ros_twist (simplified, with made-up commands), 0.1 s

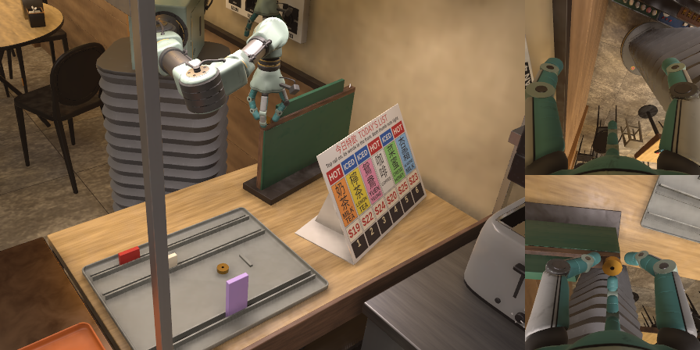R 356 -292 254, 0 -1 -100, -90 -44 0, 41, tips 0 -28 147, 24 14 146, -24 14 147. L 299 261 288, 0 0 -100, 0 -100 0, 142, tips 0 82 147, 71 -41 147, -71 -41 147. Base. Camera 457 -1698 974, -6 84 -54, 99 10 5

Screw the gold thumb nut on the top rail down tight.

right_twist: {linear: {x: 0.000, y: 0.000, z: 0.000}, angular: {x: 0.00, y: 0.00, z: 0.00}}
right_gripper: {position: 0.031}
right_thumb: {thumb_x: 0.000, thumb_y: 0.095, thumb_z: -0.001}
right_index: {index_x: -0.072, index_y: -0.040, index_z: -0.002}
right_middle: {middle_x: 0.074, middle_y: -0.044, middle_z: -0.001}
left_twist: {linear: {x: 0.000, y: 0.000, z: 0.000}, angular: {x: 0.00, y: 0.00, z: 0.00}}
left_gripper: {position: 0.142}
left_thumb: {thumb_x: 0.000, thumb_y: 0.000, thumb_z: 0.000}
left_index: {index_x: 0.000, index_y: 0.000, index_z: 0.000}
left_middle: {middle_x: 0.000, middle_y: 0.000, middle_z: 0.000}
cmd_vel: {linear: {x: 0.000, y: 0.000}, angular: {z: 0.00}}
